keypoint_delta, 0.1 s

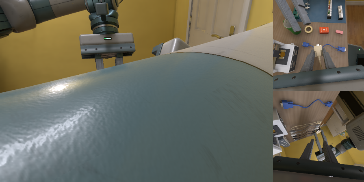R 7 152 353, -51 43 75, -81 -54 -25, 36. L -54 215 425, 13 87 -47, -96 0 -27, 31. Camera 373, 0 40 92, 100 0 0

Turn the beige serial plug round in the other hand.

R471553489500463520530429538 L500499500527499507468499490
